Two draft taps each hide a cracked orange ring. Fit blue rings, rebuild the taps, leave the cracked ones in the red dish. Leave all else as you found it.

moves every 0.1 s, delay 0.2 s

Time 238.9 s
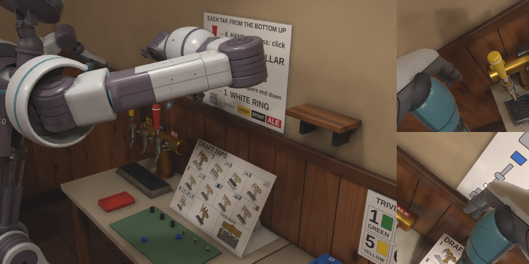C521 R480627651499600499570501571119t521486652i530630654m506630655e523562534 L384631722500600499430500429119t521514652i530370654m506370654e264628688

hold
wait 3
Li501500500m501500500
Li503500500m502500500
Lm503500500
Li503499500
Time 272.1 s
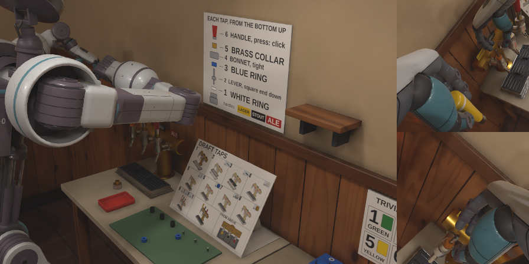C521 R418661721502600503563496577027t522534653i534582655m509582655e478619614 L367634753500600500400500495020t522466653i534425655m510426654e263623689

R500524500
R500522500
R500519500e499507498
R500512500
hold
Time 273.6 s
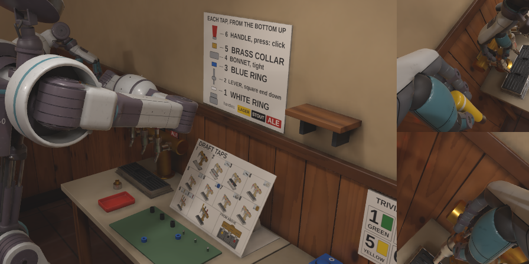C521 R419674722503600504565495576016t521538653i534574656m509575655e477625612 L367634753500600500400500495020t522466653i534425655m510426654e263623689

hold
Rt501506498i499497499m500496499
hold
Rm500495498
Rt500505499m500496498
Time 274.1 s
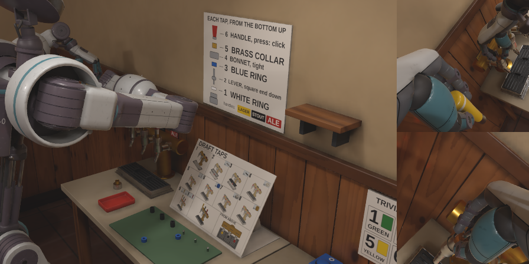C521 R419674722503600504565495576013t522541653i533573654m509575655e477625612 L367634753500600500400500495020t522466653i534425655m510426654e263623689

hold
Rt500506499m500495498
R499500500t501507498i500497499
hold
R499499500t501509498i499496499m499493498
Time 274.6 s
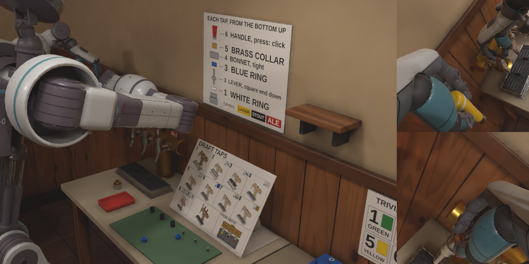C521 R419674722503600504565495576012t521542653i534573654m509576655e477625612 L367634753500600500400500495020t522466653i534425655m510426654e263623689

R499498500
R500498500
Lt503475493i497516494m499508497
R500497500
R500496500
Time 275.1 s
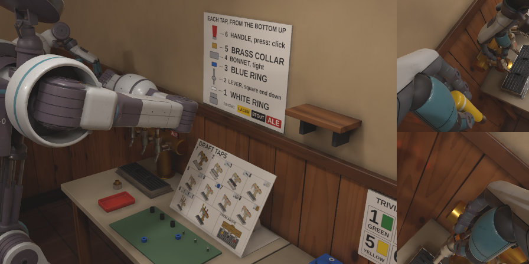C521 R419674722503600504565495576010t522544652i533573654m509575655e477625612 L367634753500600500400500495020t522466653i534425655m509426654e263623689

R499494500
R500492500t500508498i499494499
R500487500
R500482500
R500480500e502488503 Lt502476493
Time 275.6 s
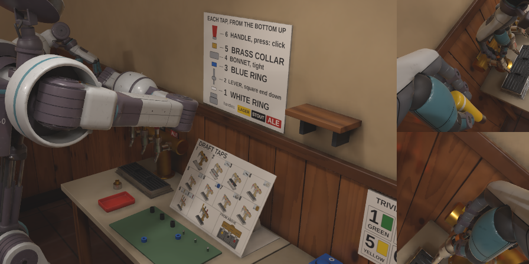C521 R419670722503600504565495576010t522543653i533572655m509573655e477623613 L367634753500600500400500495020t522466653i533425655m509426654e263623689

R500481499e502487503
R500482500
R500485500
R500491500
hold
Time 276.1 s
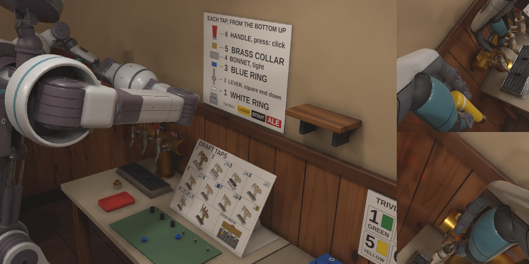C521 R419660722503600504565495576010t522543653i533572655m509573655e478618614 L367634753500600500400500495020t522466653i533425655m509426654e263623689

hold
R495500491500501500500
R490502481500503500500
R487509470500505500500e503510495
R487518462500507500500e503515492
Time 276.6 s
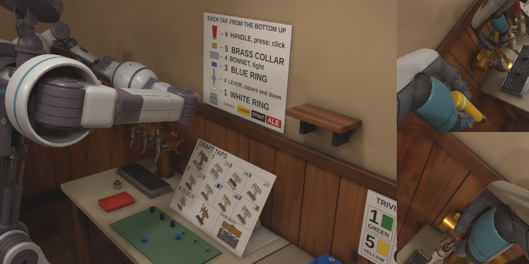C521 R417659718503600504566495575010t522543653i533572655m509573655e479619613 L367634753500600500400500495020t522466653i533425655m509426654e263623689

R489527459499508500500e503522489
R492532460499508500500e501525488
R494538462499509500500e500528487
R496539464499509500500e499528486
R496540465499509500500t499509497i500496498e498528485
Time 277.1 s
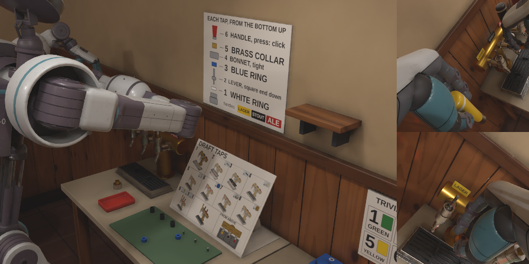C521 R412673697504600504576495565010t522543653i533572655m509573655e480630607 L367634753500600500400500495020t522466653i533425655m509426654e263623689

R496540464499509499500e497528484
R496540464499509499500e496529483
R495539464499509500500e496530483
R494538463499509500500e496527483
R494538462499509500500e500512490
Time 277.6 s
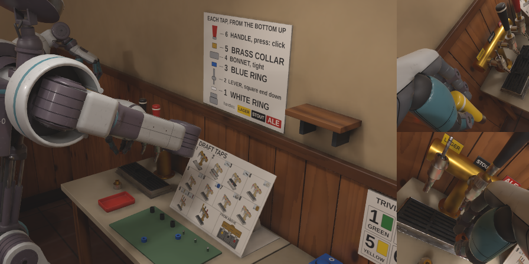C521 R410694678504600503586495552009t521543653i534571654m509573655e479646598 L367634753500600500400500495020t522466653i533425655m509426654e263623689

R493536463499509500500e504496499
R493536463499509500500e503491504
R494535464499509500500e501494504
R495532466499508500500e499498503
R496526474499506500500e498503501
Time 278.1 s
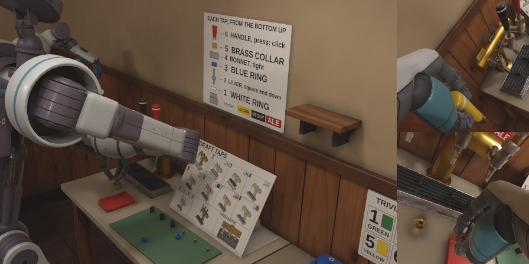C521 R407714658505600503593494537009t521543653i534571654m509573655e480647596 L367634753500600500400500495020t522466653i533425655m509426654e263623689

R497518483499504500500e497504500
R499509492e498502500
R499503497499501500500e499500500
hold
R500500500
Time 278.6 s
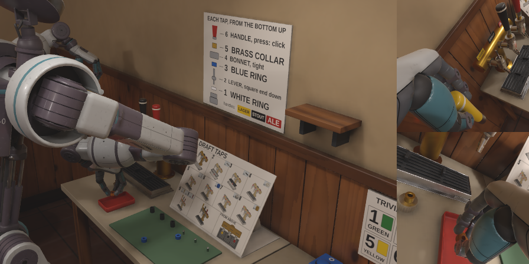C521 R406722650505600502595494530009t521543653i534571654m509573655e479648596 L367634753500600500400500495020t522466653i533425655m509426654e263623689

R500501500
R499505498500498500500
R498510497500496500500
R498513497
R499513499
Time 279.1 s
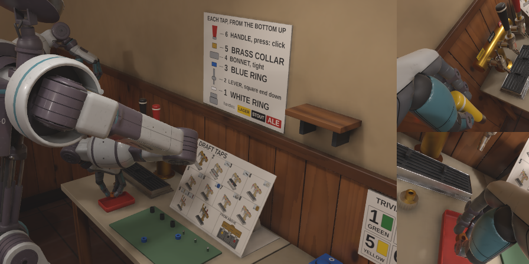C521 R406724649505600502594494533009t521543653i534571654m509573655e479649596 L367634753500600500400500495020t522466653i533425655m509426654e263623689

R500512500
R500511500t501507498i499497499m500497499e499502500
R500507500t500502500i500499500m500499500
Rt500499500i500501500m500501500
hold
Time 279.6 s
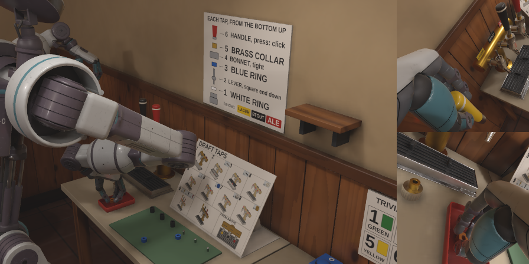C521 R405730649505600502594494533010t521543653i534572654m509574655e478651595 L367634753500600500400500495020t522466653i533425655m509426654e263623689

Rt500499500i500501500
Ri500501500m500501500
Rt500497500i500503500m500503500
Rt500496500i500504500m500504500
Ri500503500
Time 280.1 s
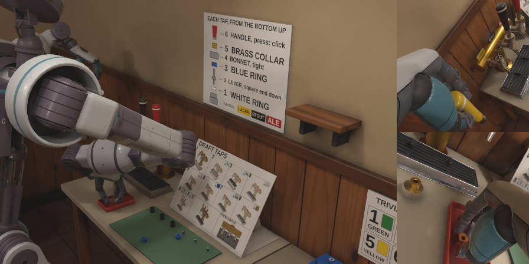C521 R405730649505600502594494533014t521541653i534574654m509576655e478651595 L367634753500600500400500495020t522466653i533425655m509426654e263623689

Rt500499500i500502500
hold
hold
R500492500
R500484499t500499500i500502500m500501500
R502485497500498500500t501495500i500506500m500505499
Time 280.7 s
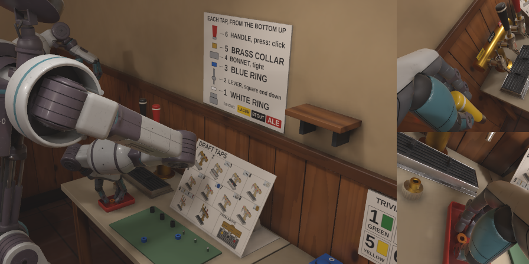C521 R405728649505600502594495533020t521538653i534577654m509579655e478650595 L367634753500600500400500495020t522466653i533425655m509426654e263623689

R504492493500496501500
R510496483500491501500e520486490
R517498471499487501500t500498500e530479483
R523499461499484501500e537475475
R525499457500482501500e539473469
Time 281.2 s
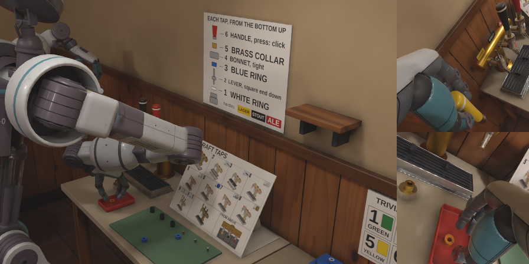C521 R409724642504600502589495545030t521533653i534583654m509584654e487644591 L367634753500600500400500495020t522466653i533425655m509426654e263623689

R525499456500482501500e538470467
R525499457499482501500i500501500e536468466
R524499458499482501500e535476454
R524499459499482501500e534489433
R524499459499482500500e532488425
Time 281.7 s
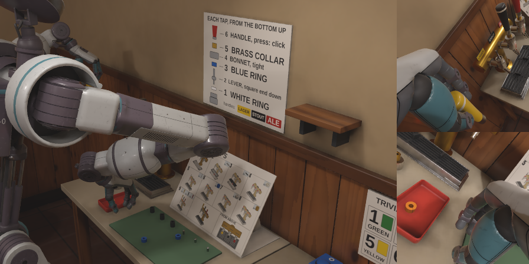C521 R423724619502600503569497572031t521533653i534584654m509584654e507630573 L367634753500600500400500495020t522466653i533425655m509426654e263623689

R525499458499481500500e528475433
R525499458499481501500e525463442
R524500459499482501500e521459444
R522499462499484501500e515464441
R521499465499486501500e509474428
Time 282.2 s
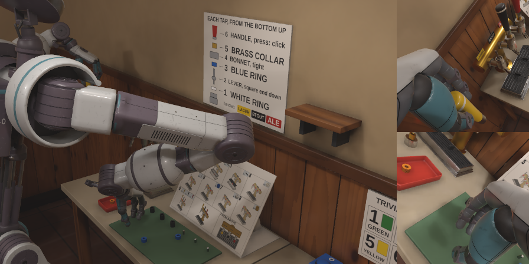C521 R436723597501600502541498591031t521533653i534584654m509584654e522616539 L367634753500600500400500495020t522466653i533425655m509426654e263624689

R520501466499486501500e501484415
R520500467499486500500e494485409
R518500472500488500500e489486422
R512503483500492501500e490492451
R506505494499496501500e495498478
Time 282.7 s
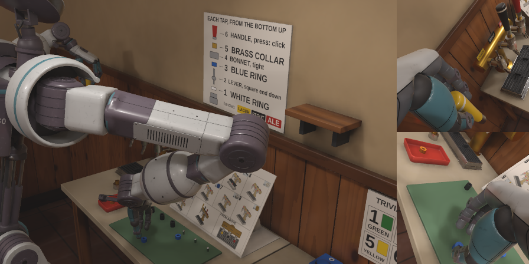C521 R446723580501600501517499599031t521533653i534584654m509584654e522606499 L368634753500600501400500495020t522466653i533425655m509426654e263623689

hold
Lt502477493i498515495
hold
hold
hold
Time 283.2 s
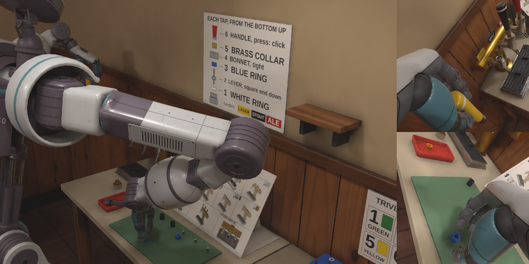C521 R447724578500600500513500599031t521533653i534584654m509584654e521605493 L367634753500600500400500495020t522466653i534425655m509426654e263623689

hold
R500501501t500501500
R499502503t500504500i499499500m500498500e499506498
R499502504t500501500i500499500m500499500e497509496
R499503503t500502500e498508496
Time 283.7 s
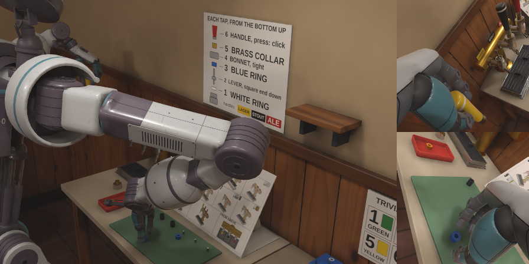C521 R447724579500600500513500599030t521534653i534584654m509584654e521606493 L367634753500600500400500495020t522466653i534425655m509426654e263623689

R499502504t500498500e498507497
R498503504t500499500e498508498
R500503503i500501500e497507496
R500504501t500503500i500499500m500499500e497507494
R500504500t500499500i500501500m501500500e496507493
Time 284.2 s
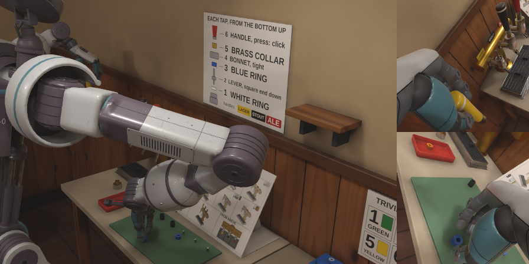C521 R446726581500600500513500599029t521534653i534583654m509583654e519610492 L367634753500600500400500495020t522466653i534425655m509426654e263623689

R500505499t500501500i500497500m500498500e496507493
R500504500t500502500i500499500m500499500e496507493
R499505500t501507498i499497499m500497499e497507494
R500505500t500501500i500499500m500499500e497507494
R501504500t500501500e496506494
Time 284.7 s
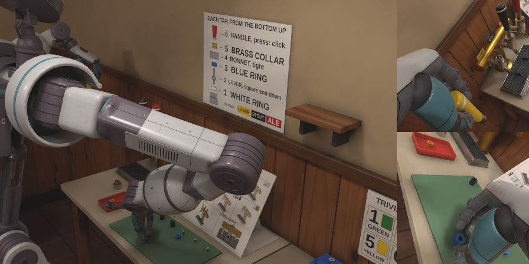C521 R446728580500600500513501599024t522537653i534581654m509581654e518614488 L367634753500600500400500495020t522466653i534425655m509426654e263623689

R500505499t500502500i500499500m500499500e496507494
R500504500t500498501i500500501m500500501e496506494
R499505499e496507494
R501500501t500496501e501499501 L500499500
R501500500t500495501i500501500e502497504
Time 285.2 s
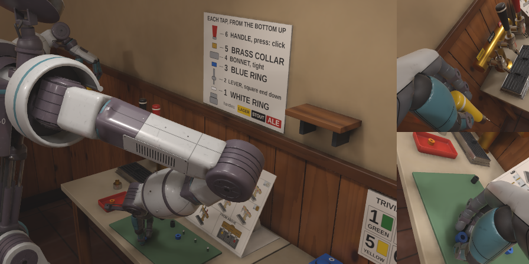C521 R446729581500600500513500599021t521539653i533580654m509580655e516617485 L367634753500600500400500495020t522466653i534425655m509426654e263623689

Lt503478494
hold
hold
hold
Rt500503500i500497500m500496499
